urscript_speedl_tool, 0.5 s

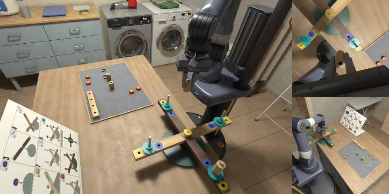R 175 396 513, 0 100 1, -100 0 3, 23. Base. Camera 636, 1 67 74, 100 -2 0

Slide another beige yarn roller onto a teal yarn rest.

speedl(in_tool([0.094, -0.216, -0.034, 0.00, 0.01, -0.62]), a=5)
rq_move(255)
set_base([0.000, 0.000, 0.000])
